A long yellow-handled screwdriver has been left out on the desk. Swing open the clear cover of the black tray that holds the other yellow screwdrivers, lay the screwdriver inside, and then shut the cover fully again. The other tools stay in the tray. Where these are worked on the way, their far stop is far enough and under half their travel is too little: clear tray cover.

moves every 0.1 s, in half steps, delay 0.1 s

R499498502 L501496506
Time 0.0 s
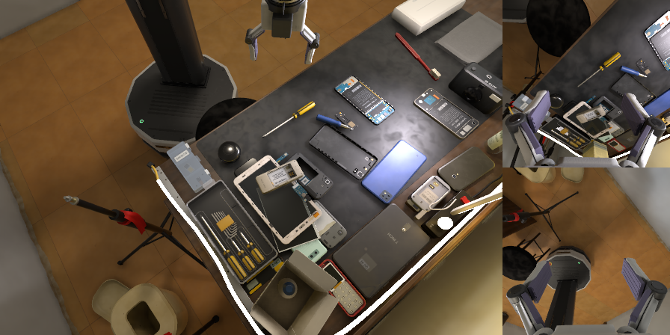C567 R314596308500600500401500513096e322501376 L509611356500600500599500487096e548542423

L501498504499500496500
L493500498500502492500
L485500489501504487495
L475502475503508479500
L469504466504514472492
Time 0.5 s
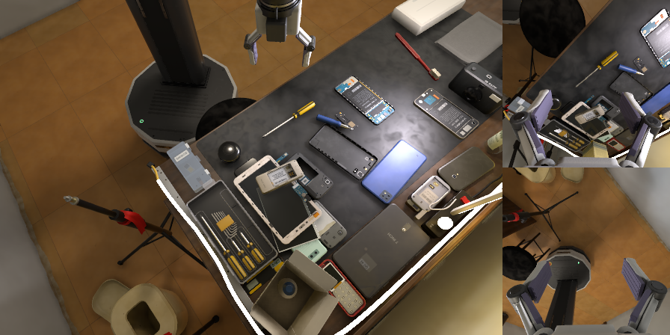C567 R314595308500600500401500513096e322502376 L508612354507600501599493486091e542520413

L462508460506520464500
L458512455506526455492
R499498504 L458514455509532453500
L459514456511536452492
L462512460512540454500
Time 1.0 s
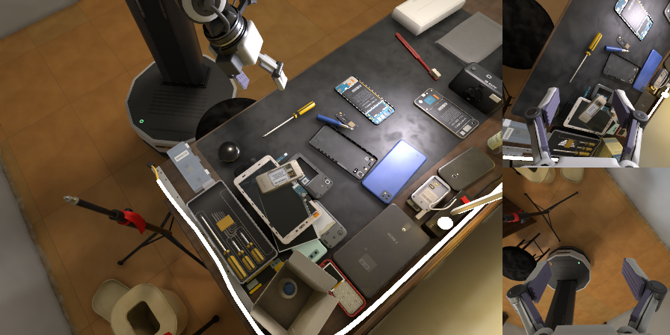C567 R314596308500600500401500513096e323501376 L498616342547588502582457461066e487496369

L464512461514544455493
L466512461515546459500
L468514460517548461493
L468514462519550460500
L466516463522552462495
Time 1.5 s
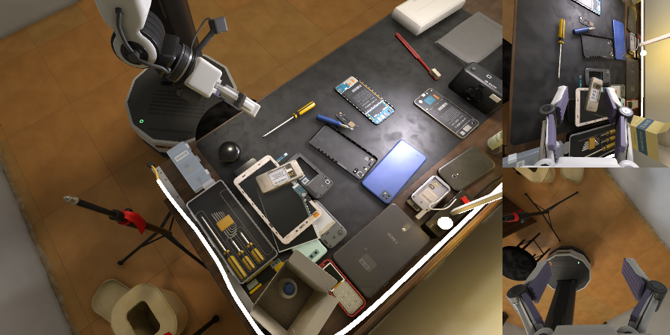C567 R314596308500600500401500513096e323501377 L489620331574566488539443428052e452507357

L466516463523552466500
L468516462524554470497
L469516464524556472500
L468518462526558473500
L466520463527558475500
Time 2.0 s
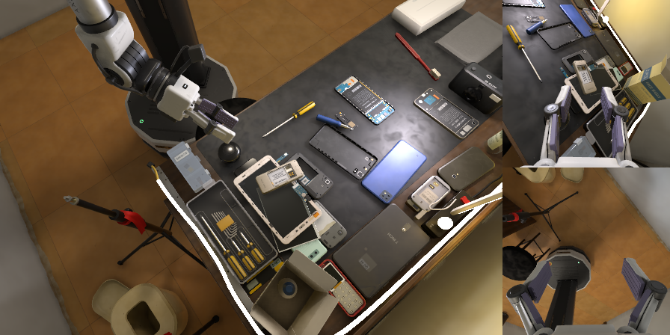C567 R314596308500600500401500513096e323501377 L480624321579549463484458411043e438520354

L466522461529558476500
L466526461530558478500
L465528459530558480500
L465530459529554483500
L468532462525550486500
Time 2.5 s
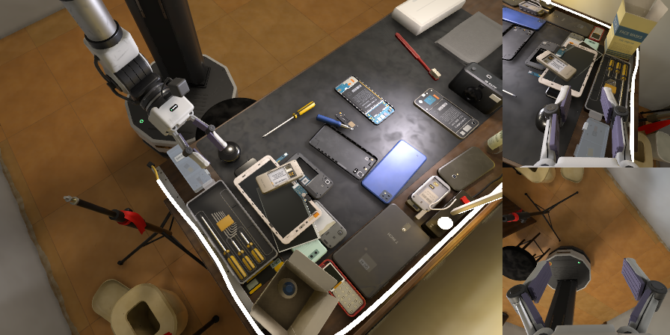C567 R314596308500600500401500513096e323501376 L471631310564548440437488423043e436527353

L476528469520540491500
L485522479515528494500
L493514489508516498500
hold
L500500500500502502500
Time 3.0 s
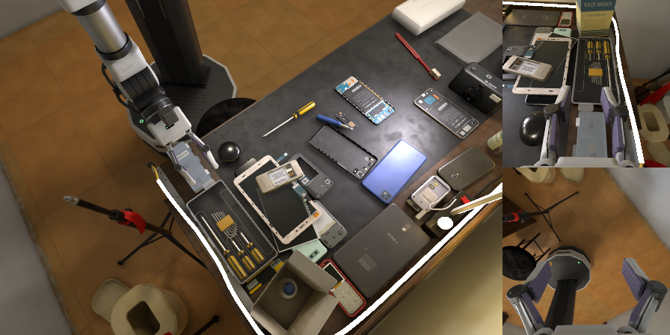C567 R314596308500600500401500513096e323501376 L467637305552553433421500439043e439530352

hold
hold
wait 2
L501496504
hold
L501496504
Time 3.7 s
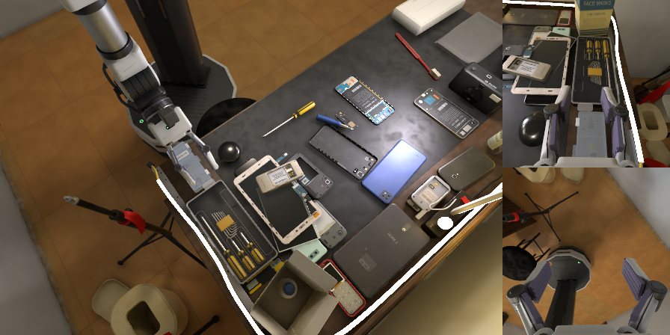C567 R314596308500600500401500513096e322501376 L467637305552553433421500439043e439530352

hold
hold
L500502502
L502516500
L503532497
L503548497
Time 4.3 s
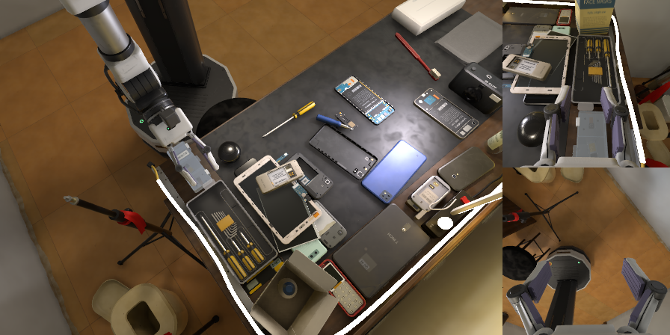C567 R314596308500600500401500513096e322501376 L467639305552553433421500439043e440531352

L504554499
L502542501
L500524502500502500483
L499510502
L499502502500500500500
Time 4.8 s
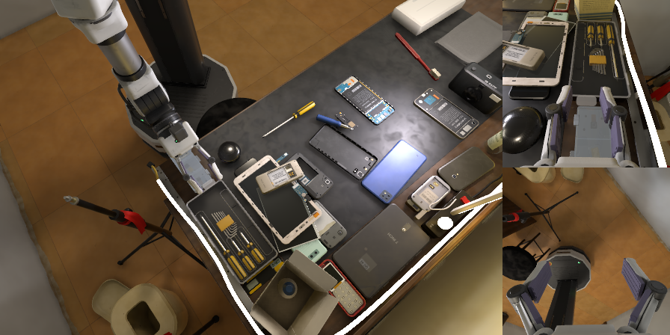C567 R314596308500600500401500513096e323501376 L468649304552553433421500439032e441542350

hold
L500498502
L500494502505500495496
L498488500511500487500
L496482499515500476500
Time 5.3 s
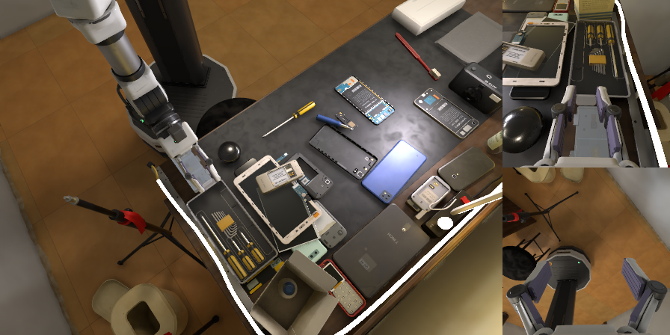C567 R314596308500600500401500513096e322501376 L468649304553553434421504439029e440542350

L493476498517502467500
L491474496519504458500
L488472495518504455500
L486474495515506453500
L484476494515510451500
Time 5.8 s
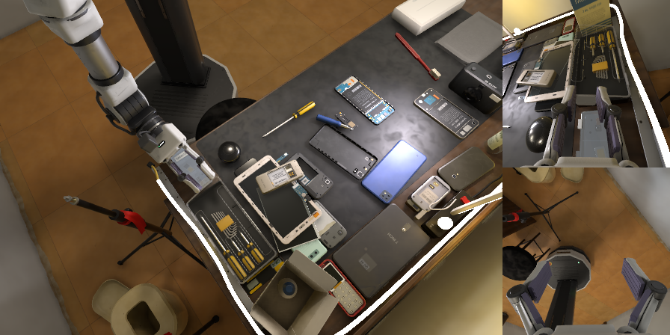C567 R314596308500600500401500513096e323501376 L465642303570541441428542444029e431543353

L484478494513514450500
L482480492511516450500
L482482492511518452500
L481484490513520452500
L481486490515520453500
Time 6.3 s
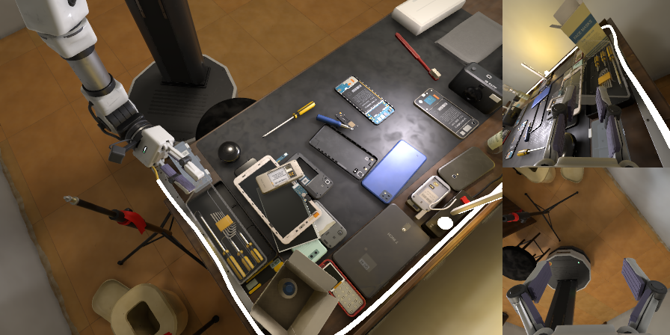C567 R314596308500600500401500513096e323501377 L461638300574516435448576460029e426552354

L481488490517522453500
L479490489520522454500
L478492487522522456500
L478494485527518457500
L475496483528516456500
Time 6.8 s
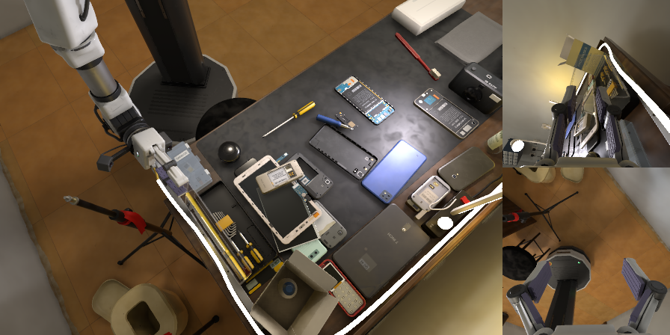C567 R314596308500600500401500513096e322501376 L455635297565501424479596483029e426558355

L475498483531512458500
L475500483531506460500
L482502486525502469500
L487502491520502479500
L493500498510502489500
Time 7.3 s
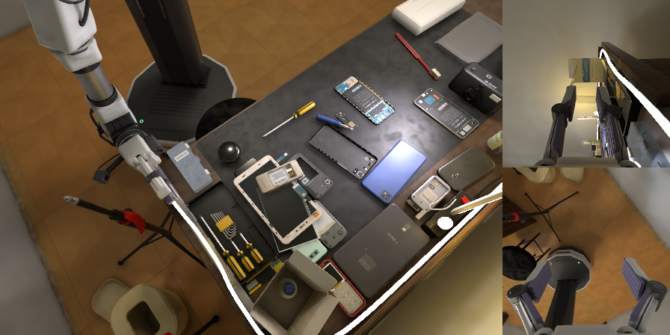C567 R313596308500600500401500513096e322501376 L450636292561499421510599507029e425560356

hold
L500498502
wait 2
L500498502500500500514
L500498502500500500513
hold
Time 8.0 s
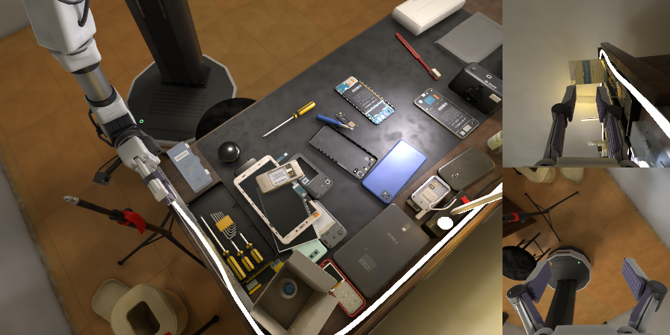C567 R313596308500600500401500513096e323501376 L449636292561499421512599508031e424560356

hold
L504496509
L508494523
L521486542498494507500
L539474559490482519500
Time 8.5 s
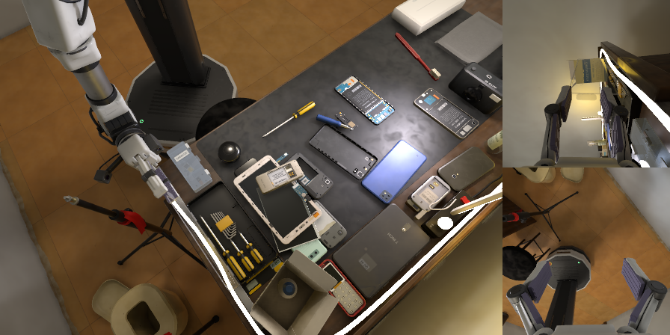C567 R313596308500600500401500513096e323501376 L450635295561500421511599508042e424558356

L560468568485468530500
L572468567478460538500
L577472564473454542500
L576478558471452540500
L573484554468450539500
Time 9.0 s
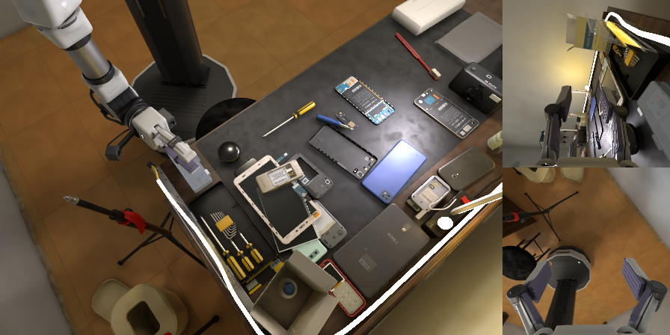C567 R313596308500600500401500513096e322501376 L466628311580509441482598491042e425544354

L569488549466450537500
L567492548463450536500
L565494546463450534500
L562496545462450532500
L562496543462448532500
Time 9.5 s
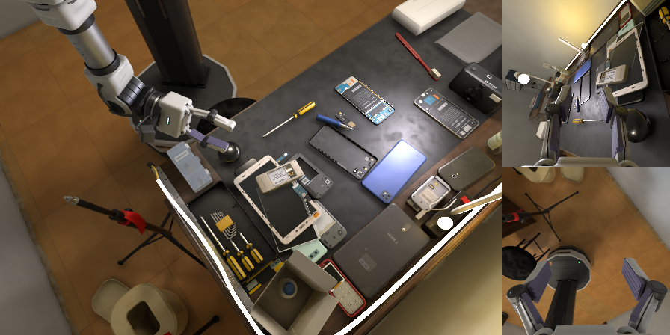C567 R314596308500600500401500513096e322501376 L483626323593524472465580451042e435535352

L559498541461448528500
L557500542461448526500
L558500544461446524500
L558500544460446522500
L558504544462446520500
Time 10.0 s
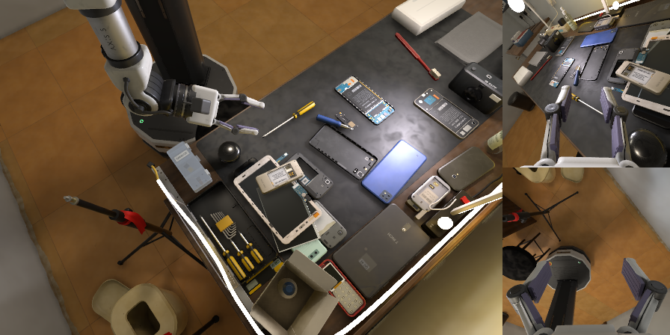C567 R314596308500600500401500513096e322501376 L498626333591542504481549415042e453526351

L558504544462446520500
L558506546463446517500
L559506548463444515500
L561510549464442515500
L564514552466442512500
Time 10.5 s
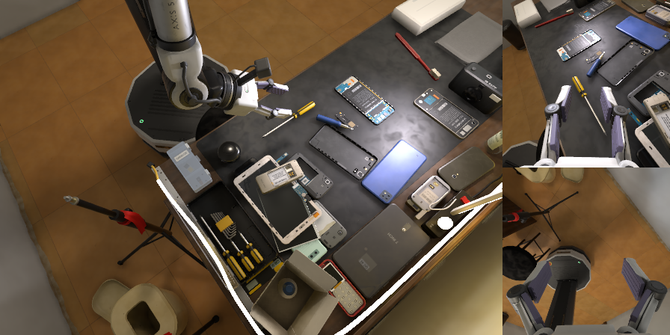C567 R314596308500600500401500513096e322501376 L513628344575561527521518404042e480520355

L564522552470444511500
L560532551473450509500
L547536540481462507500
L527536526490482502500
L511524512
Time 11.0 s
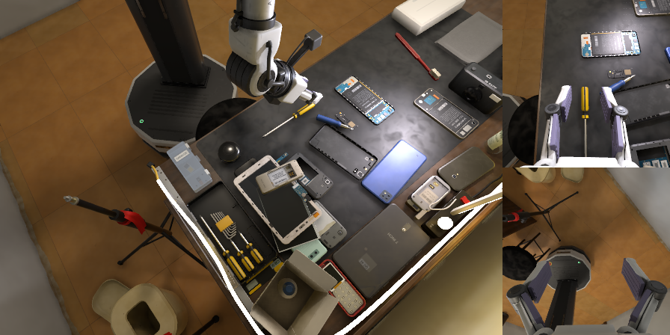C567 R314595308500600500401500513096e322501376 L527635355555574539557501418042e501522364

L501510504
hold
hold
hold
hold
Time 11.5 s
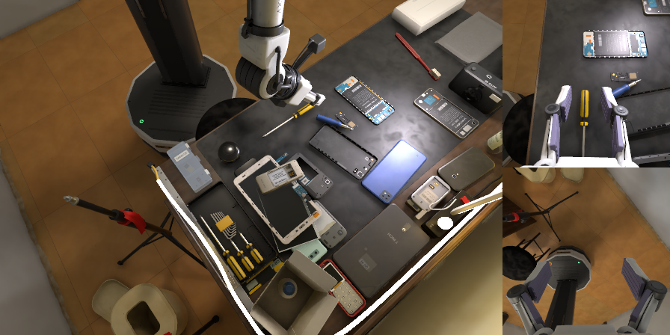C567 R314596308500600500401500513096e322501376 L528639356554574539558500419042e503525364

hold
L496498501
hold
hold
hold
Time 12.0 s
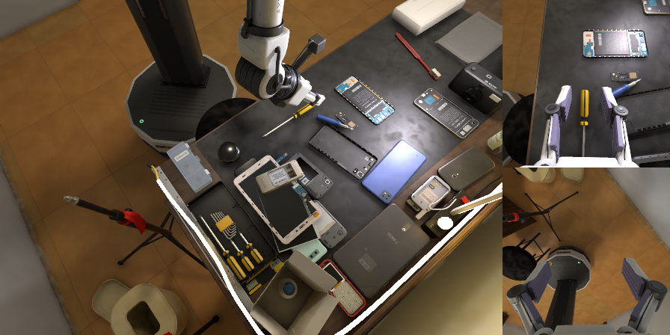C567 R314596308500600500401500513096e322501376 L528639356554574539558500419042e502525363

L499514504
L499532506500498500500
L499550506
L499552504
L499542502
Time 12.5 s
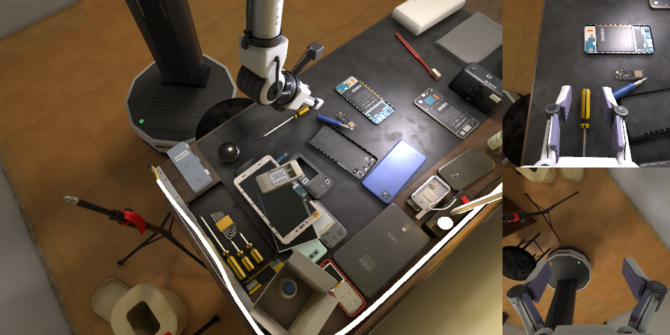C567 R314596308500600500401500513096e322501376 L528647357554574540559500419042e499533360

L499522502
hold
hold
hold
L499498502500500500460
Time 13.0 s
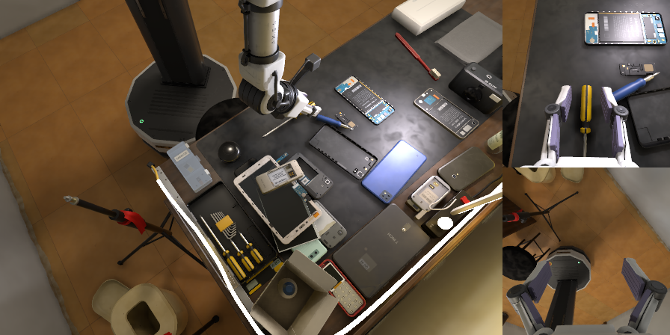C567 R314595308500600500401500513096e322501376 L528651357554574540559500419042e498536359

L499498502500500500460
L499498502500500500460
L499496502500500500469
hold
hold
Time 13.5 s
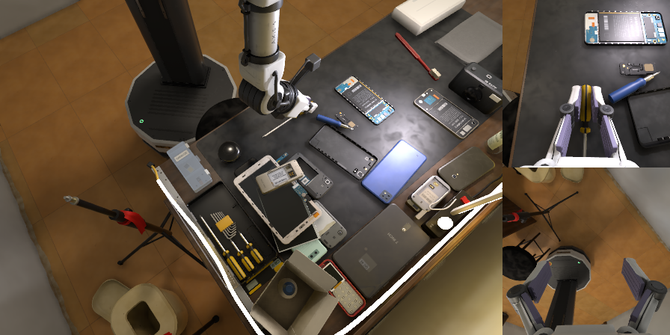C567 R314596308500600500401500513096e322501376 L528651357554574540559500419013e498536359

L499496502
L499480502
L499462502
L499444502
L499440502
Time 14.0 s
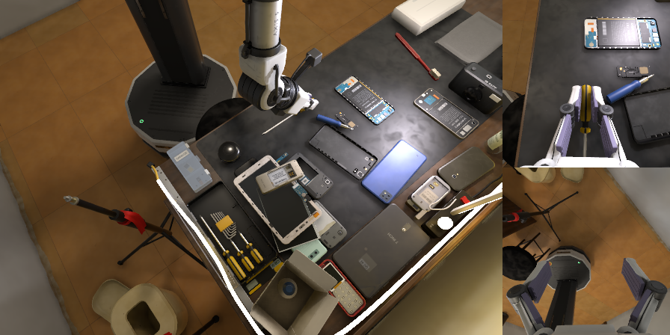C567 R314596308500600500401500513096e322501376 L528645357554575539559500419013e500530361

L499458502
hold
hold
hold
hold
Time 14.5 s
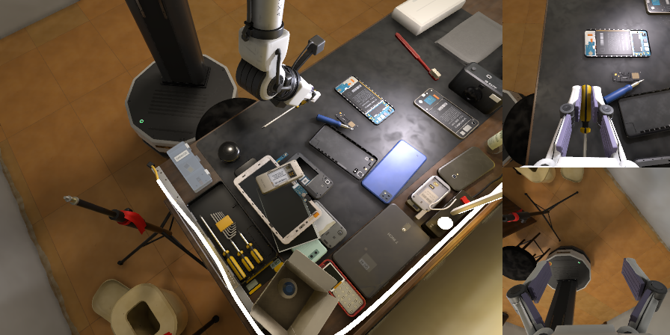C567 R314596308500600500401500513096e322501376 L528640357554574540559500419013e502526363

L497486497498504499500
L492474483496510499500
L483466457493522498500
L475466430493532498500
L467472407491544496500
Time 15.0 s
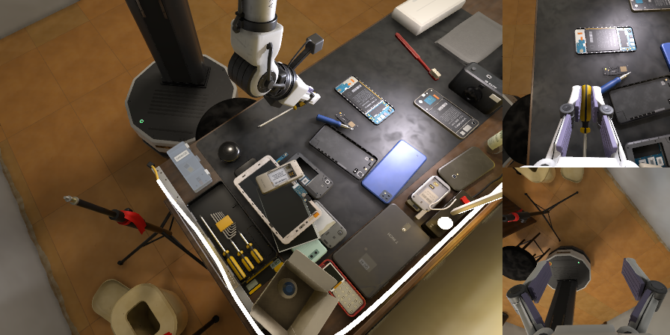C567 R314595308500600500401500513096e322501376 L526635348560575529547497412013e498521362

L463478398491552496500
L465484397490560494500
L465488399490562494500
L466490403492562494500
L464492404496562493500
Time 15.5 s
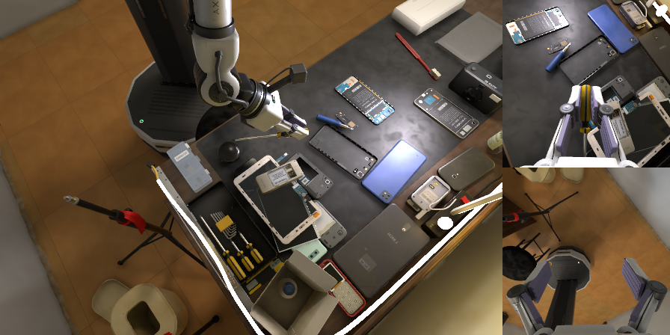C567 R314596308500600500401500513096e323501376 L517631322569572492500490401013e483519357

L465494406498564492500
L464498404498564492500
L464500402500564490500
L462504400502562489500
L460512394503562489500
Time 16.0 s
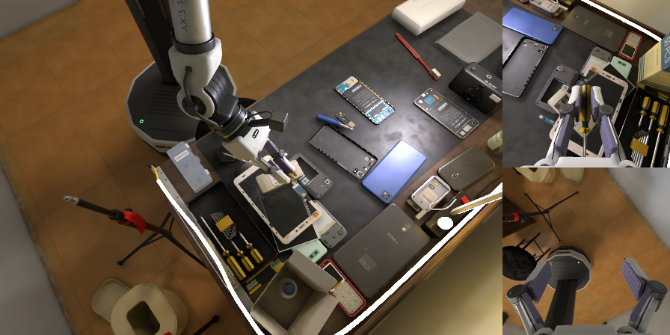C567 R314596308500600500401500513096e323501376 L508631296561567457447493415013e476523354

L460518394503558489500
L464524404502546489500
L470528417500532492500
L477526440499518496500
L485520463
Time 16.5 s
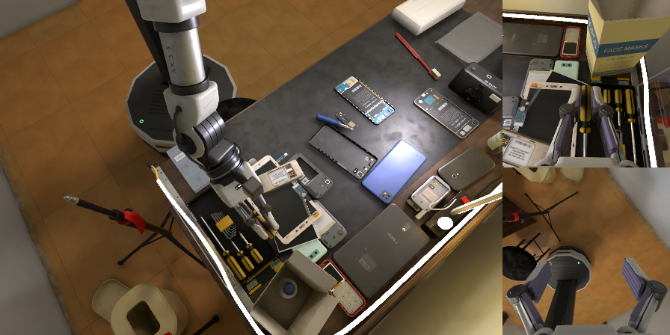C567 R314596308500600500401500513096e323501377 L500637274549564441422501437013e471535351

L494510483
L500502498
hold
hold
hold
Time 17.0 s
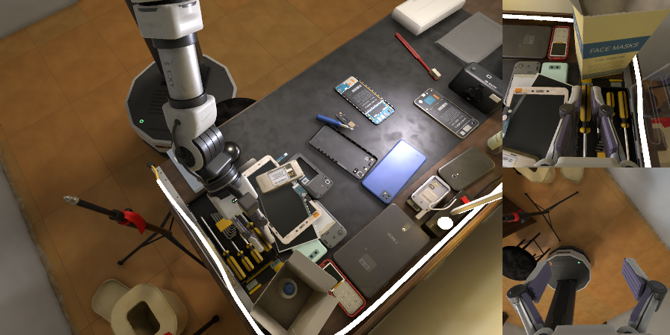C567 R314596308500600500401500513096e323501377 L499640271547564439421500439013e469540350

hold
hold
L501498506
hold
hold
L501496504
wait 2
L499510502500502500500
L498522500
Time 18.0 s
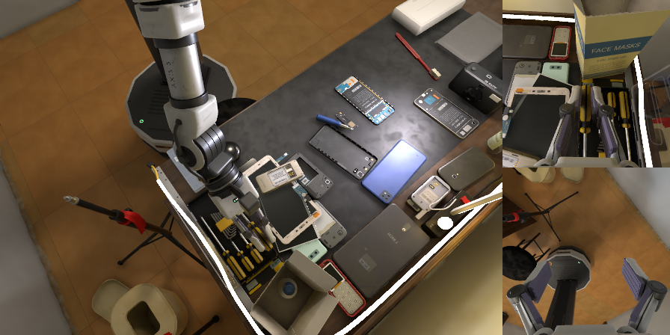C567 R314596308500600500401500513096e323501377 L499640271548564439421500438013e469540350

L499532502500502502500
L497532503
L497524505
L499512502
hold
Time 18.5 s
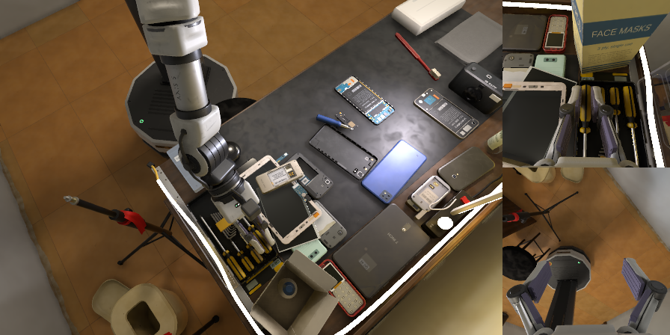C567 R314596308500600500401500513096e323501377 L499647271546564439421500439013e468548350

L499500504500502500514
L499498504500500498508
hold
L499496502498500500500
hold
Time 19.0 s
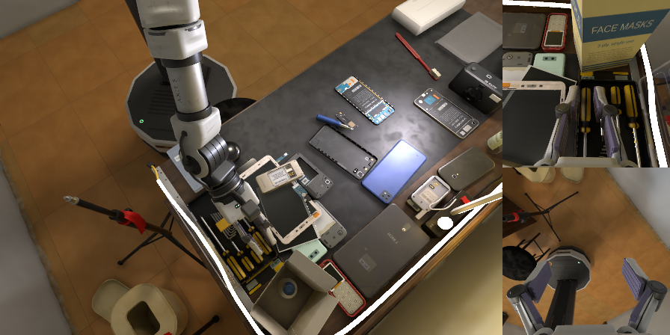C567 R314596308500600500401500513096e323501377 L499648271547564439420500439021e468548350

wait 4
L499496504
hold
hold
hold
L498482507
L493466512501500498503
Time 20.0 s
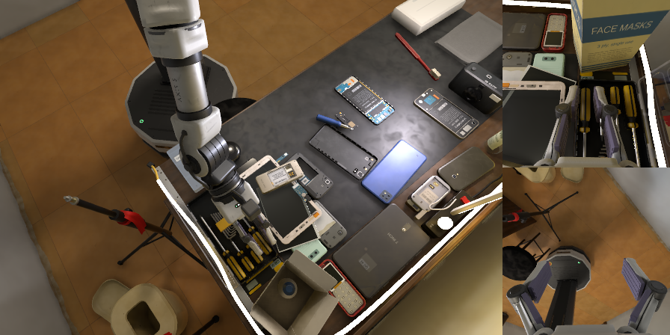C567 R314596308500600500401500513096e323501377 L499648271546564439420499440021e469547350

L482450529504504491500
L469446549505510480507
L456450564511520462500
L451462569516526449512
L450474568520528440500
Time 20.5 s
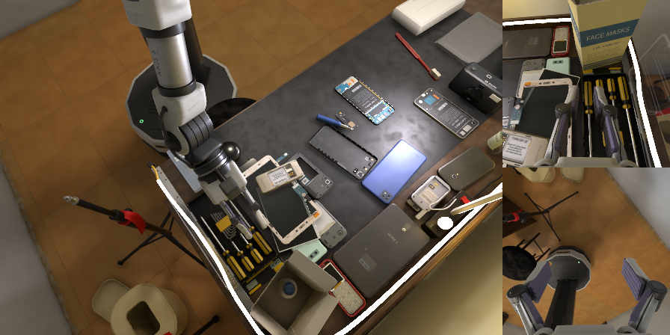C567 R314596308500600500401500513096e322501377 L492636281551559437416518449022e463532350

L453482561522528437510
L454488558521526435500
L454490556521526435503
L451492553521524435500
L448494548521524435500
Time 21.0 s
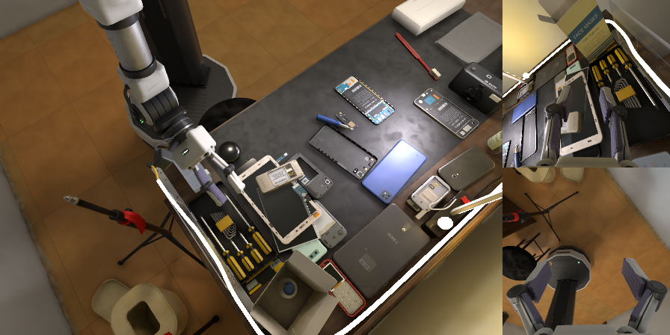C567 R314596308500600500401500513096e323501376 L481633294561542433427563473040e450533350

L442498543519522436500
L437500536519522434500
L430504527519518434500
L425506514517516434500
L423510496514516439500
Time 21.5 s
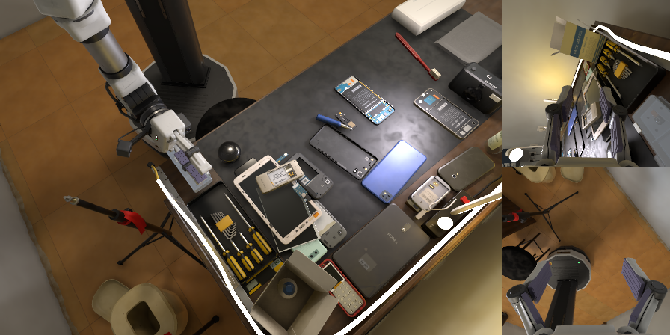C567 R314596308500600500401500513096e323501376 L466632303564518426470596498040e432544352

L431512480512512448500
L450510473508508465500
L467508475504506481500
L486504485500504492500
hold
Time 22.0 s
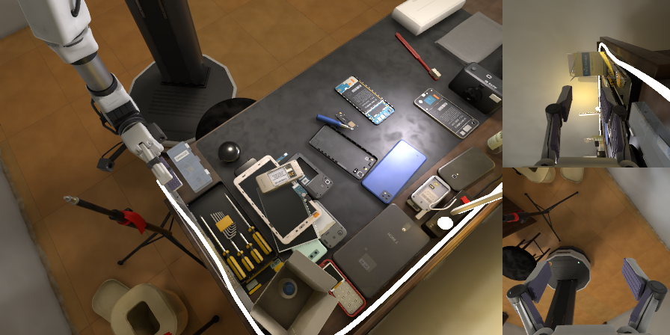C567 R313596308500600500401500513096e323501376 L451635299562501421510599508040e423557356

hold
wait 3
L502500501
hold
hold
hold
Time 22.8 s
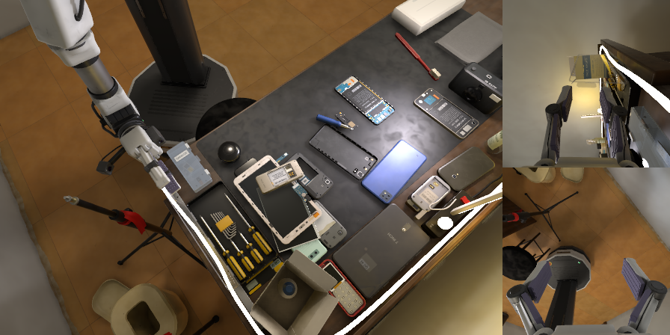C567 R313596308500600500401500513096e322501376 L450635298561500421511599508040e423558356

L499500486502500500500
L497502472502498500500
L497502472
L498500482500500500486
L498498492
hold
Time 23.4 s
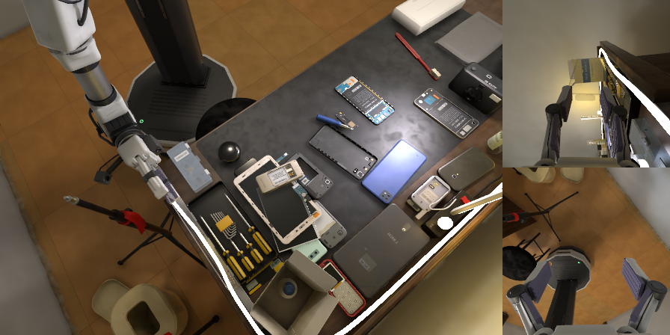C567 R314596308500600500401500513096e323501376 L450636293562500421511599509040e424560356

hold
L500500502499500502500
L503498505496500507496
L508498508489500515500
L518496514480500527500
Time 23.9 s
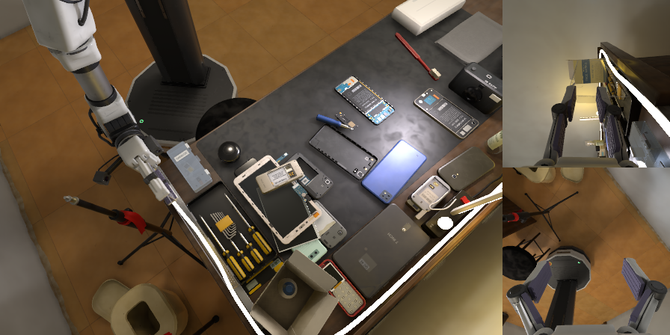C567 R314596308500600500401500513096e323501376 L450636293561500421508599507029e425560356

L523496519472498538500
L526500521469492542500
L527502520470488544500
L527504518472482544500
L525506519476480545500
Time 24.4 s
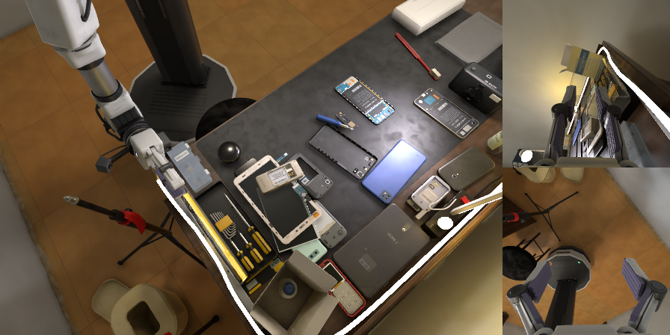C567 R313596308500600500401500513096e322501376 L456635297565502424475595481029e426558355

L523508517478478546500
L522508515480478546500
L522510513485478547500
L520512514485480547500
L519512512487482546500
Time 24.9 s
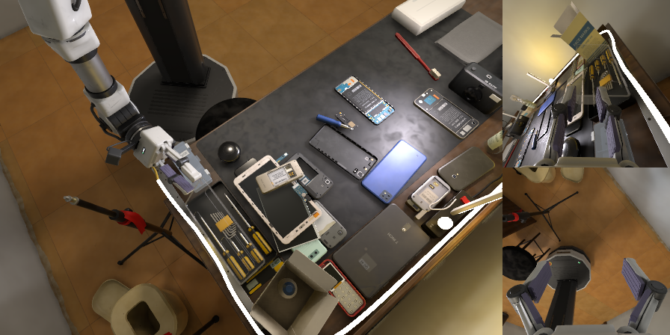C567 R313596308500600500401500513096e323501376 L461639301574520436444571457029e427551354

L519514512487482548500
L517516510489484548500
L517518510487488550500
L515520511486490551500
L515520511483494549500
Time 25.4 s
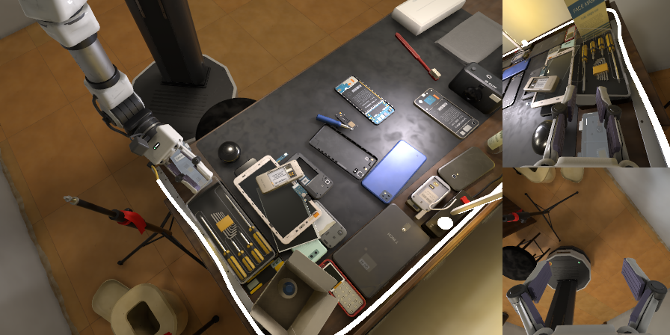C567 R313596308500600500401500513096e322501376 L466643303567544440426535443029e432542352

L513522509482496544500
L510520508480498538500
L505518505482498529500
L503512505486498520500
L503506503492498510500
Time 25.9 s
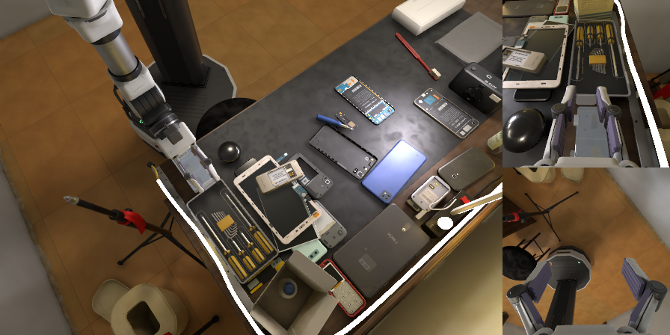C567 R314596308500600500401500513096e322501376 L467649304553553434421503439029e440542351

hold
hold
hold
L500498502500500500515
L500498502500500500506
hold
